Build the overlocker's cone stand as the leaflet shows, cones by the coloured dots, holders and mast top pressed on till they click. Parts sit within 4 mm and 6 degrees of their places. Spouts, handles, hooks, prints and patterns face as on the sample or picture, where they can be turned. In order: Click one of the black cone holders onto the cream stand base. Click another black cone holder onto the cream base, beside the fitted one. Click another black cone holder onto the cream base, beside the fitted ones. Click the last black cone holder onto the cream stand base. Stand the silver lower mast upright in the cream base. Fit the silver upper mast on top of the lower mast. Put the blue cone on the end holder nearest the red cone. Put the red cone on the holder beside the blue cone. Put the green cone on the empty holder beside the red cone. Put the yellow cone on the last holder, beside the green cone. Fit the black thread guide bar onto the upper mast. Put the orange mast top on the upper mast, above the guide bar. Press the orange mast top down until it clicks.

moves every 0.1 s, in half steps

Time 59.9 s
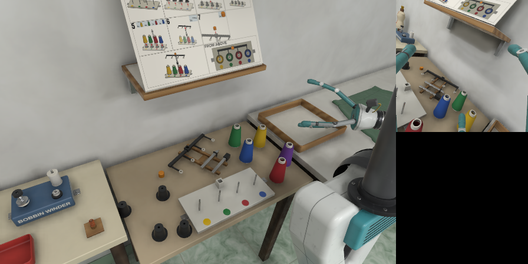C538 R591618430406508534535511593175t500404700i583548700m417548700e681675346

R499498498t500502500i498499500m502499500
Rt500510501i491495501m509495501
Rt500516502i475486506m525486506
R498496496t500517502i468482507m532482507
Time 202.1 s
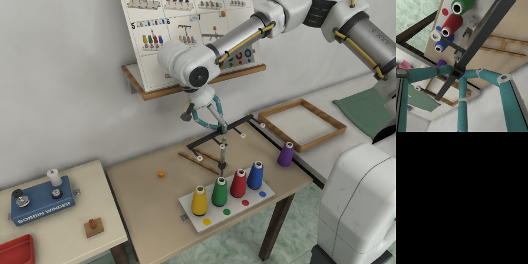C538 R519624412541588523449501586011t500475698i504503699m497504698e574531418

R520506495489514514500
R506508495
R500504496498504501500
hold
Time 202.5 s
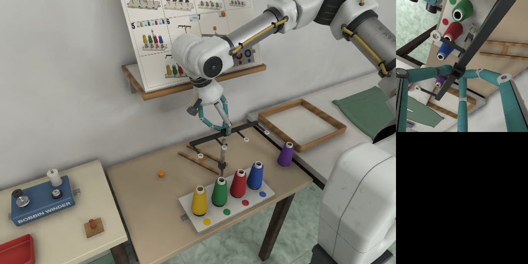C538 R522625411536592516454502589011t500475698i504503699m497504698e580531421

hold
hold
R498502496501498502500
R496504497
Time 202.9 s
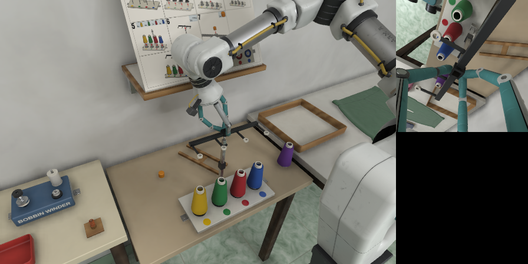C538 R521626411536592517454502589011t500475698i504503699m497504698e580531421

R498508496503498501500
R498510496503498501500
R498512496
R498512496
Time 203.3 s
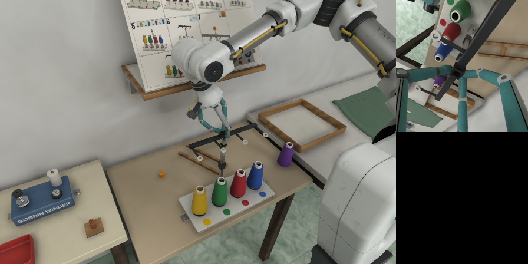C538 R521627411535592518453501589011t500475698i504503699m497504698e580532421

R498514496
R500514496
R500516496
R502516495501498502500
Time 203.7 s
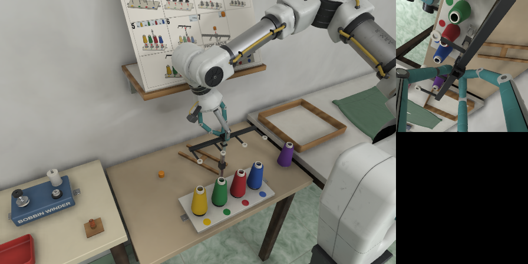C538 R521630411535592518453500588011t500475698i504503699m497504698e579533422

R502516495
R502516495503496501500
R502516495503496501500
R501516493
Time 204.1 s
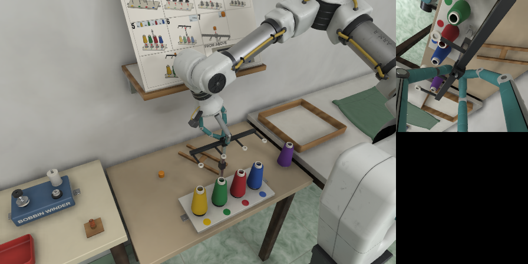C538 R521634411534592520451499587011t500475698i504503699m497504698e579534422

R501510493503498501500
R500506496
R498502496501500502500
R499500498
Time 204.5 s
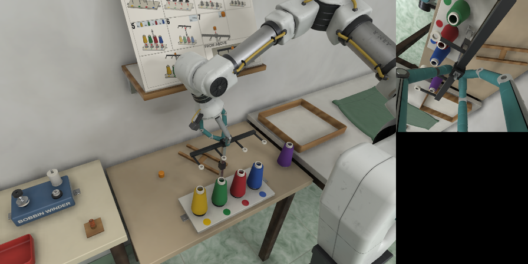C538 R521635410533592521451498587011t500475698i504503698m497504698e579535422

hold
hold
Rt500485501i509504501m490504501
Rt500483502
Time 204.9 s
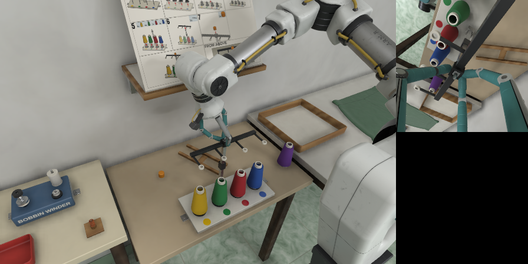C538 R521635410533592521451498587018t500468698i506504698m494504698e579535423

Rt500482502
Rt500484501
Rt500489500
Rt500495499
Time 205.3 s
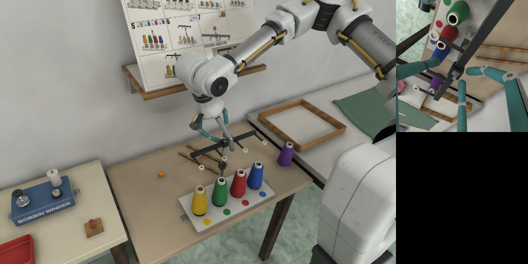C538 R522635410533592521451498587041t500449700i513507699m487507699e579535423

hold
Rt500501500
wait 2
R498486496e500490496
R496472497503500501500
R487456500509500509500
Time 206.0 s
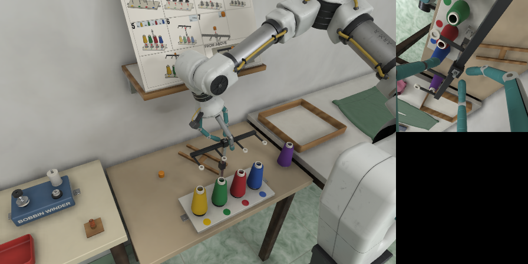C538 R521633411533592521451498587041t500449700i513507699m487507699e579533422

R473450504516500519500
R453452512526500534500
R438460519534498546500
R425474524538496555500
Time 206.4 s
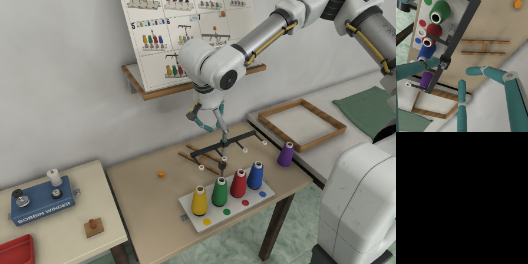C538 R515626413520593530452482586041t500449700i513507699m487507699e582527420

R418488527538494559500
R413510532530488561500
R412532534519482562500e528540535
R419560535500472558500e549576558
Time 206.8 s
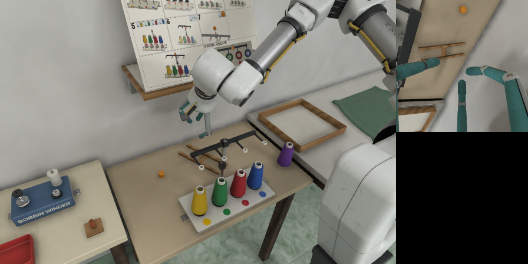C538 R496626420482585550462448576041t500449700i513507699m487507699e585528422

R428584535485466550500
R442606535475468539500
R453622536469478528500e558638563
R464628536469496518500e526624539
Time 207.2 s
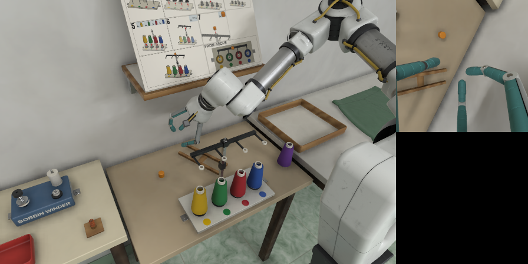C538 R483642425454582534463448577041t500449700i513507699m487507699e594547434

R473630531469514509500e496608520
R479628526472536498500
R480620523473550491500
R478604518472552489500
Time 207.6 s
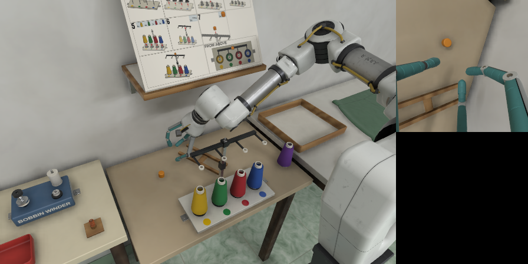C538 R479665431458587526477462590041t500449700i513507699m487507699e590564435

R473586509470544493500e450562485
R468560498463520502500
R460536491458496514500
R456516488457476526500
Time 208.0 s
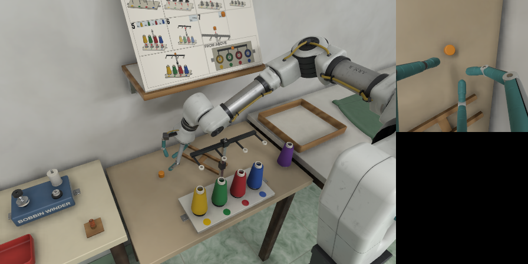C538 R474678430462592513492483598041t500449700i513507699m487507699e585574433

R457510485461466530500
R468508489474472524500
R479510493486482516500
hold
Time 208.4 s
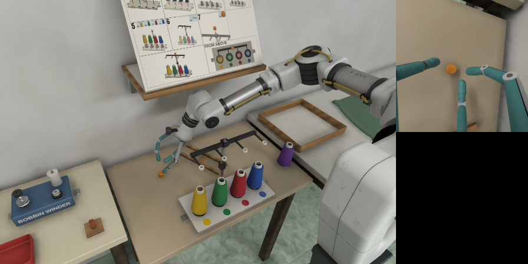C538 R467680427450586489477499597041t500449700i513507699m487507699e588581434

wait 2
R500498496500500500500
hold
R500500496t500503500i498499500m501499501
R498512496t500505500i496498500m503498501
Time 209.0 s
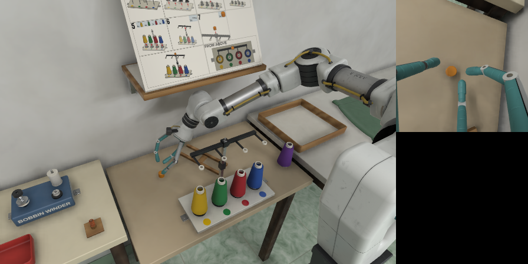C538 R467680427449585488476500597041t500449700i512507699m487507699e588582434

R497524495t500505500i496498500m504498500e488514495
R496536493t500505500i496498500m505497500e488520493
R495538494500500500500t500505500m503498500e487524491
R495538494t500505500e489528492
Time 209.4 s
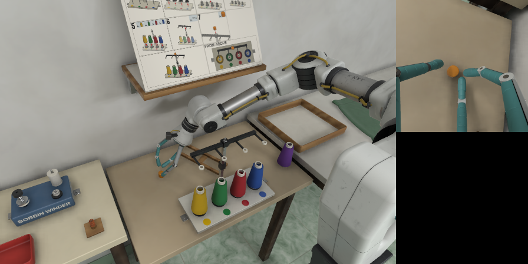C538 R466685426449585487476500597030t500456700i508505699m492505700e587585433

R496532497t500505500e492526493
R498526496t500505500e493520495
R497518499t500505500
R498510496t500505500
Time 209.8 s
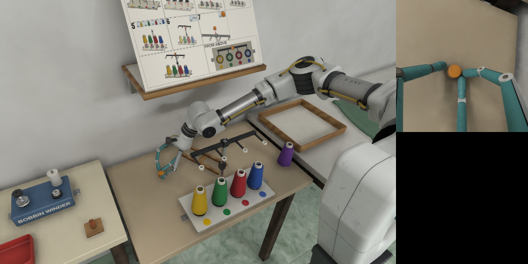C538 R466691426449585487476500597023t500463700i507504699m492504700e585588432

Rt500505500
Rt500505500
Rt500506500
Rt500506500
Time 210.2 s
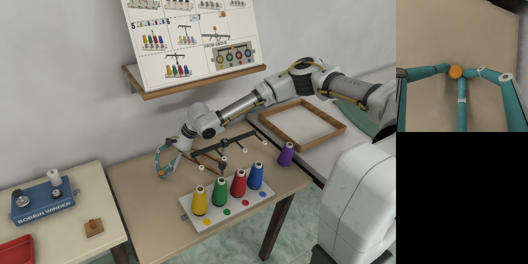C538 R465691426449585487476500597019t500470700i507504699m492504700e585588432

Rt500506500
Rt500503499i496497498m505497498
Rt500506498i490493496m511493496
Rt500511497i484489493m516490493
